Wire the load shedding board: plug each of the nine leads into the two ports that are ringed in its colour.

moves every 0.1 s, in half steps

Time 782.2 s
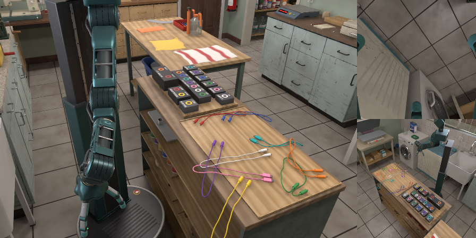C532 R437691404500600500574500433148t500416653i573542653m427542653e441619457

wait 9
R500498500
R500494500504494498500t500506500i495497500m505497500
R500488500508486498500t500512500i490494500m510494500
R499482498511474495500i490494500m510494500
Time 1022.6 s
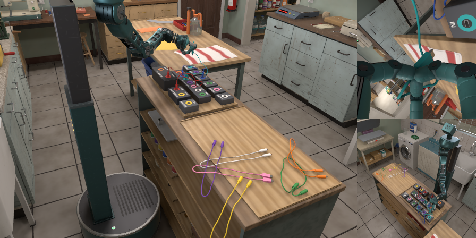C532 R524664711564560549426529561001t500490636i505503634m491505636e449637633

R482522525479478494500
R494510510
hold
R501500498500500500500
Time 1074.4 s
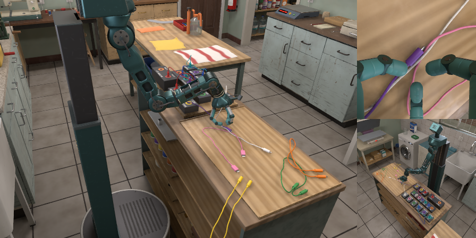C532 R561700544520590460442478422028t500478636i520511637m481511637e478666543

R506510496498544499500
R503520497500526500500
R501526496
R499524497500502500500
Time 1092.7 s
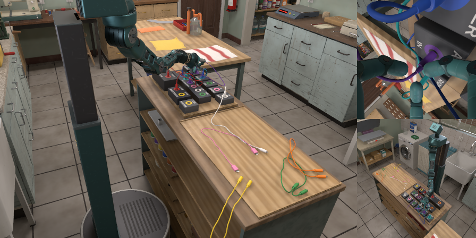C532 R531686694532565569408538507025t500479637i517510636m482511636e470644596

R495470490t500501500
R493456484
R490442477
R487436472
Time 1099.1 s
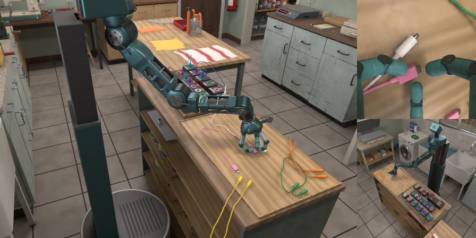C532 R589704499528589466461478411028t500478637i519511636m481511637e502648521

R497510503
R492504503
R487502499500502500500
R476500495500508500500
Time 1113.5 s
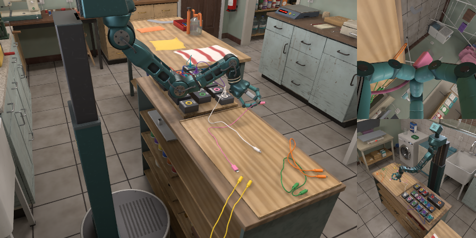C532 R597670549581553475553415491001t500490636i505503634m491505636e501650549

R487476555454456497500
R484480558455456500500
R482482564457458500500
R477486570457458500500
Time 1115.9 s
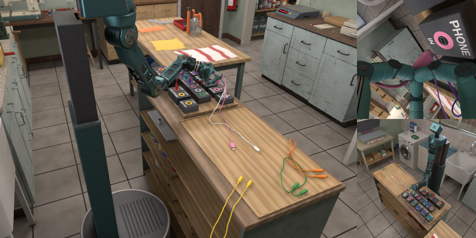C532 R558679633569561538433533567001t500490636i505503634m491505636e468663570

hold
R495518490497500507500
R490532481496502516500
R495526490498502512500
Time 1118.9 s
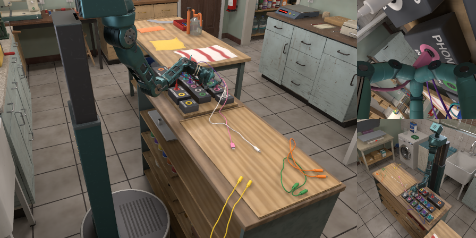C532 R558687633565566537432529567001t500490636i505503634m491505637e469662571

R503510499
hold
hold
hold
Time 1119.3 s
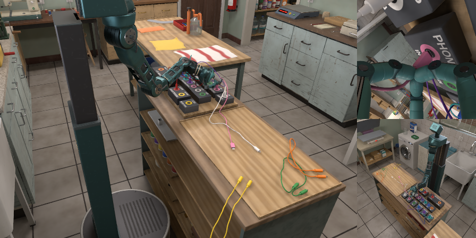C532 R558687633565566537432529567001t500490636i505503634m491505637e469662571

R501514498
R501520498
R501528498
R501534498
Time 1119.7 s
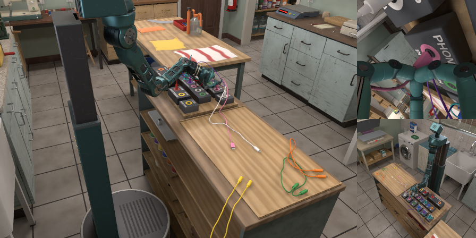C532 R558687633566565538432529567001t500490636i505503634m491505637e469662571

R501536498
R501532498
R501514498
R501504498
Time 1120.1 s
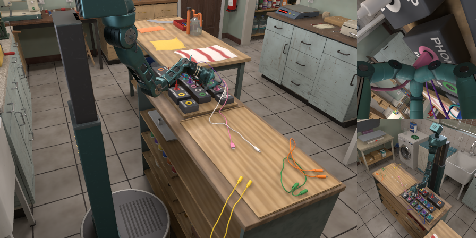C532 R558688633565566537432529567001t500490636i505503634m491505637e469663571

R501502498
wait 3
R500502500t500516486i482490482m522487478
R500500500t500506493i493496492m511494489
R500498500t500494499i507504500m497502497
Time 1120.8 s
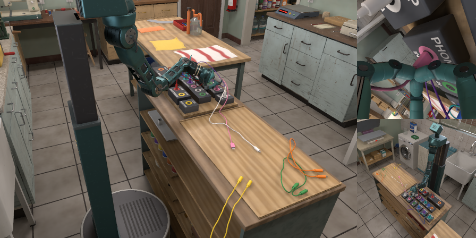C532 R558688633565567537432529567001t500490636i505503634m491505637e469662571

R501496498t500490501i513507502m491505500
R501492498t500488502m490506501
R498490499t500493501m492505502
R498486499t500498500m497502501
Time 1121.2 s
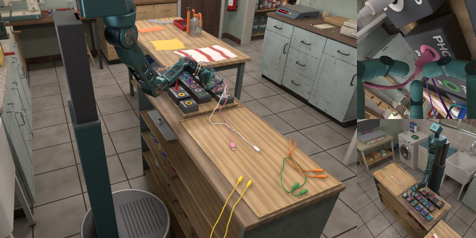C532 R558687632565567537432529567023t500479637i516509636m483510637e469662571

R496482499
R491470495
R484456492
R477440487
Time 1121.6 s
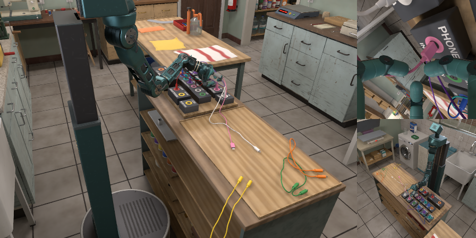C532 R556680631565567537432529567024t500480637i517510636m482510637e468663571

R473436485
R482458491
hold
hold
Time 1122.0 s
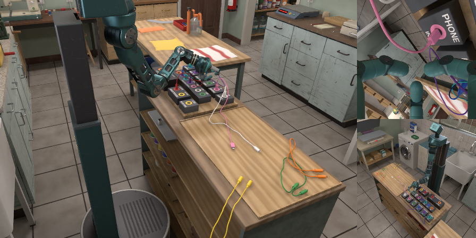C532 R552671629565567537432529567024t500480637i517510636m482510637e467663570

hold
hold
hold
R508474490510506497500t500498500i502501500m499501500
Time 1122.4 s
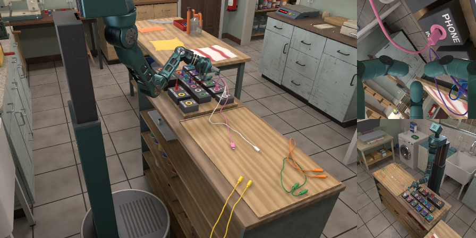C532 R552671629565567537432529567024t500480637i517510636m482510637e467663571

R519454478521512495500
R539464455535522499500
R555484436546532503500
R559496426552536505500
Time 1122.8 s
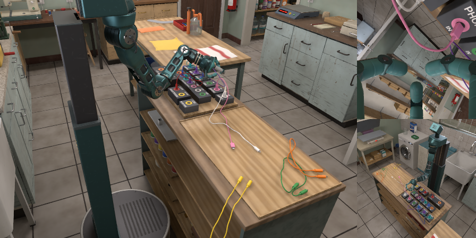C532 R558664623570558541441516579028t500478637i519511637m481511637e470664567

R550500425551534507500
R539502427551534507500
R534500429552534505500
R529502432551534502500
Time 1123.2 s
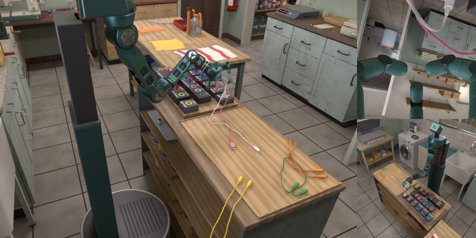C532 R570664604580543541467474591028t500478637i519511637m481511637e472665560

R526502433551536502500
R523502434552536503500
R522502433552534503500
R521500435552534503500
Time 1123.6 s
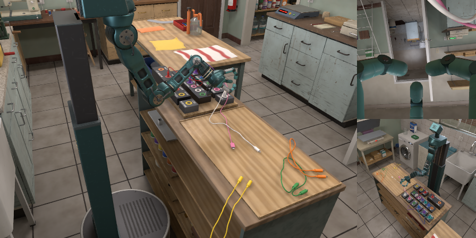C532 R576664589589530533491439579028t500478637i519511637m481511637e472667555

R520500437552536503500
R518502438551536502500
R518502438551536502500
R517500440551536502500
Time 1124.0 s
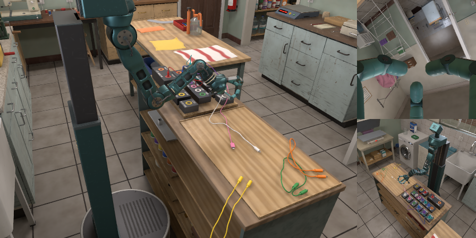C532 R580664575596521518510413549028t500478637i519511637m481511637e473667550

R517500440550538504500
R517502440550538504500
R518504438550538504500
R516504437547538505500
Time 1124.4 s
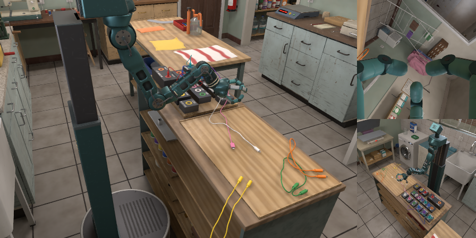C532 R584664561598521498521403508028t500478637i519511637m481511637e475667547

R515506439547540505500
R515508439548540508500
R513510439548540508500
R511512438546540509500
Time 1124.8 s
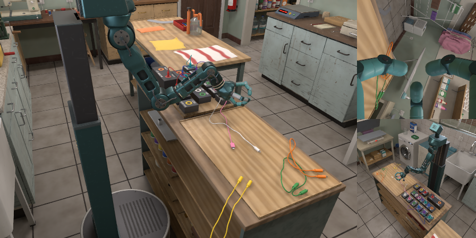C532 R587666547593531478522409466028t500478637i519511637m481511637e480665544

R509518437545540511500
R509520437544540513500
R507526438545540517500
R503532441544542519500
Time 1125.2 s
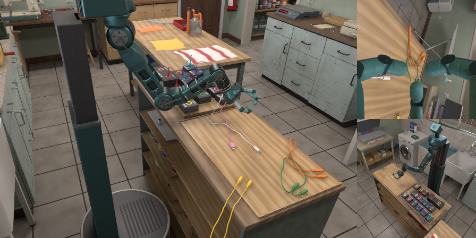C532 R588671533579550465514428432028t500478637i519511637m481511637e487662539

R501538442543542521500
R496544445542540525500
R493550446539538526500
R494556444539538526500
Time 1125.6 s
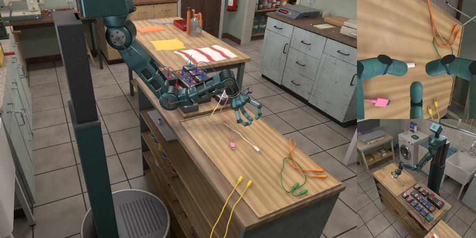C532 R587682521557574463500455411028t500478637i519511637m481511637e494657533

R496560445537540525500
R503558454531534520500
R507550466521524512500
R505528482511514504500
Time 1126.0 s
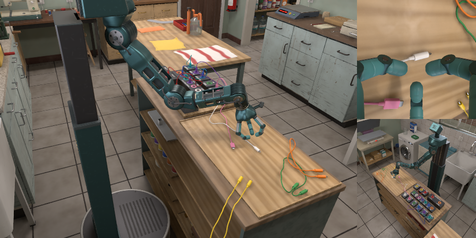C532 R586695511536589471482476405028t500478637i519511637m481511637e499652525

R501508496
hold
hold
hold
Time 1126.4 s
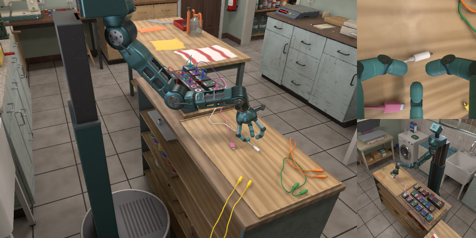C532 R587696510535589471479477405028t500478637i519511637m481511637e499652525

R515522489500504500500
R529542479500510500500
R524544482500508500500
R509534493
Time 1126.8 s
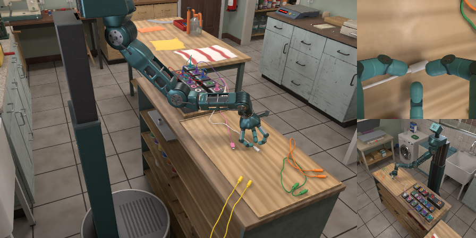C532 R591703507533589470475477406028t500478637i519511637m481511637e503648524

R501522498
R500514500
R500508500
R500502500
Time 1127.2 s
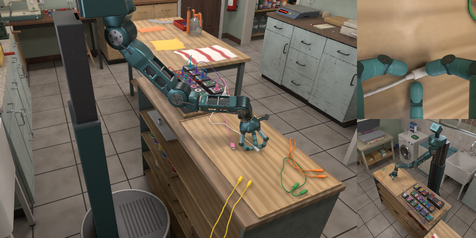C532 R591706507534589470475477406028t500478636i519511637m481511637e503648523

hold
Rt500503500i497499500m503499500
Rt500506500i496497500m504497500
hold
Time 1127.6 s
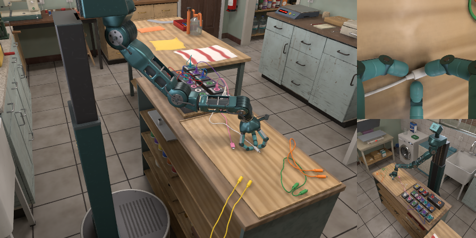C532 R591706507534589470475477406023t500480636i518510637m483510636e503648523

Rt500504500i495497500m504497500
Rt500504500i499500500m504497500
Rm504497500
Rt500504500i501501500m505497500
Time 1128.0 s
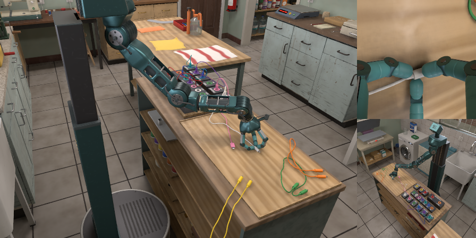C532 R591706507534589470475477406015t500486637i515509637m487507637e503648523

Rt500504500m500500499
Rt500501499i497498499m503498498
Rt500503497i493496496m506496495
Ri494496497m506496496
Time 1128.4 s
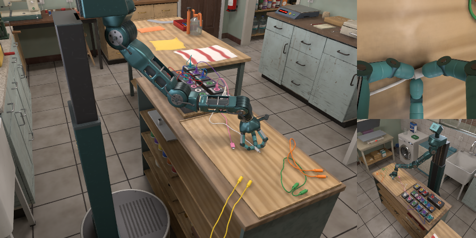C532 R591706507534589470475477406012t500487636i514508636m488507637e503648523

R500498500
R500494500
R502488501i498499500m506497496
R500484500t500502499i500500501m503498498
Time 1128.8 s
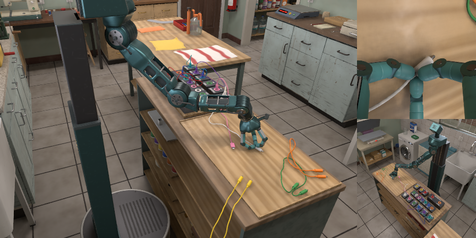C532 R591705507534589470475477406006t500488635i510506633m490506635e503648523

R500478500
R500474500
R500466500t500501500m502499499
R500464500
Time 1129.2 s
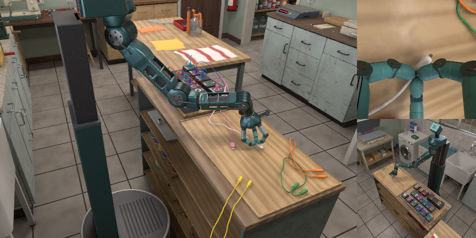C532 R591699507534589470475477406006t500488635i510506634m491505635e503648523

R500478500
hold
hold
hold
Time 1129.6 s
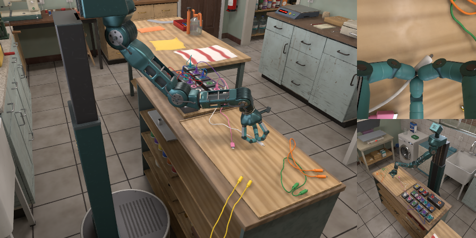C532 R591697507534589470475477406006t500488636i510506634m491505636e503648523

R498480506493490502500t500503498i498499499m505497497
R492460514485478501500t500505497i495497497m507496495
R486456525475464499500
R481462531465456497500t500507496i494496496m509495493
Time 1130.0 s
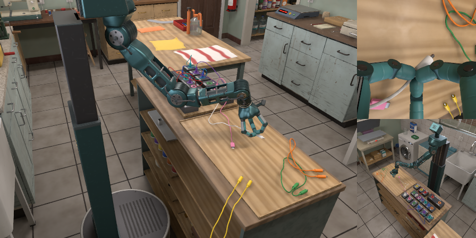C532 R589689510541584465494464407003t500489636i506504632m491505636e502649526

R482464536460454493500t500508495i494497497m511494492
R481468538458454488500t500509494i493496496m513493490
R480470535456456485500t500510493i492495494m515492488
R479470533456456487500t500512491i491495492m516491486
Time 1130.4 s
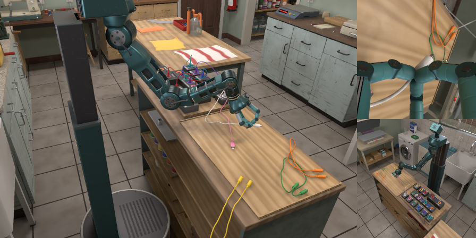C532 R586682517559569458516439423001t500490636i505503632m491505636e494657533

R481470533457456490500t500509494i494497496m513493490
R480472535457456490500
R479476537456456492500t500509494
R478478541457454496500
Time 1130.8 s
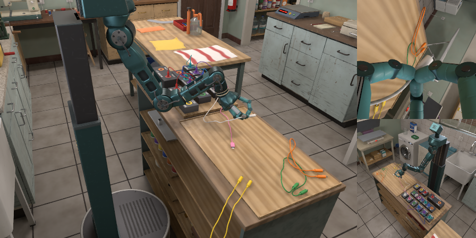C532 R581675526580548463534414461001t500490636i505503633m491505636e484663538

R476478544456454498500
R474480546456456498500
R472482549455456500500
R471484553454456502500
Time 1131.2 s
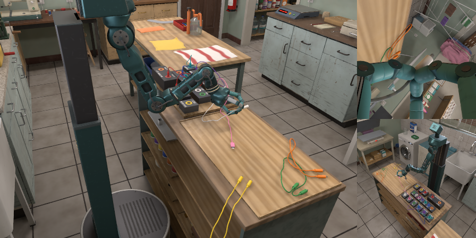C532 R576670537590537478539408504001t500490636i505503633m491505637e476667542

R471486558455456500500
R467488562455454500500
R463490567455454500500
R462492571456456498500t500511493i492496494m515492488
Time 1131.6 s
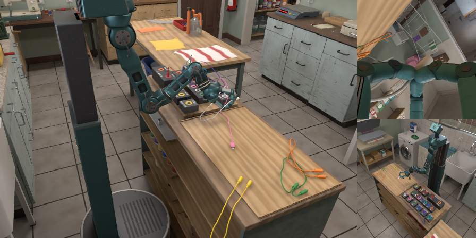C532 R568667552594533498530417547001t500490636i505503633m491505637e468670545

R461494577457454496500t500512492i491495493m516491487
R457496582459454495500t500513491i489494491m518490485
R457498584460452493500t500514490
R456500586461452491500t500512491i491495492m517490486
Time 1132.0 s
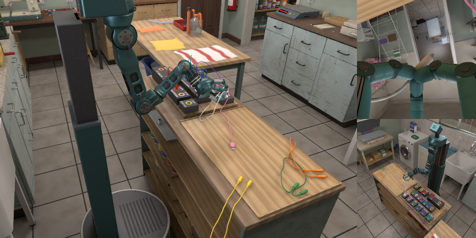C532 R559666570592532521504437577001t500490637i505503633m491505637e459672545

R454500585462450487500t500510493i493496495m514492489
R457502584465450486500
R458502580465452486500t500511492i492495494m515491488
R461502579463452486500t500511493i493496494m514492489
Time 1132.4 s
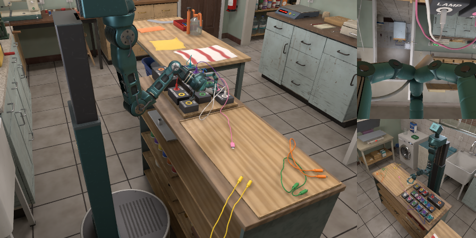C532 R550667587585533542473458587001t500490637i505503634m491505638e451673543

R461504577463452486500
R462506575461452485500
R462504575459454484500t500511492i492496494m515492488
R463506574459456484500
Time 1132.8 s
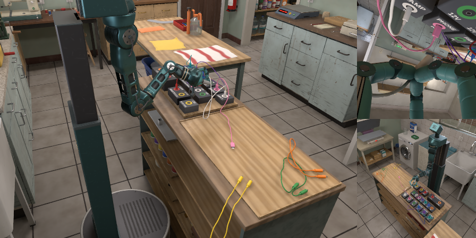C532 R540668607569541560436493577000t500490637i505503634m491505638e449673543

R464510572459458484500
R465512574455458485500
R466518572455460485500
R468526567454462486500
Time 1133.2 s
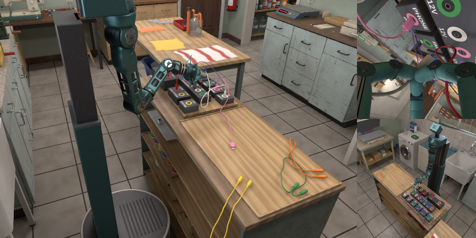C532 R532672623555555563417524551000t500490637i505503634m491505638e450673547

R478532545459472490500
R490534520468482494500
R496522505482492497500
R498508499
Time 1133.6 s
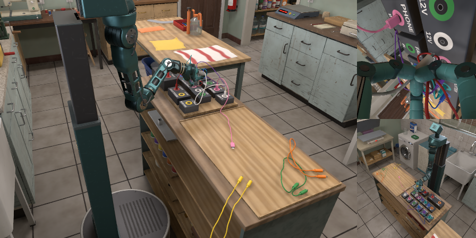C532 R530678627551565556414537535000t500490637i505503634m491505638e452672550

R501502498500500500500
hold
hold
hold
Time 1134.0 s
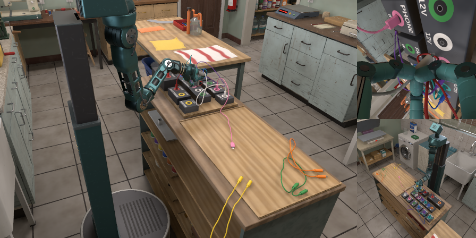C532 R530678627551565557414537535000t500490637i505503634m491505638e452672550

hold
R500518489503500499500
R498536482504500495500
R500530489
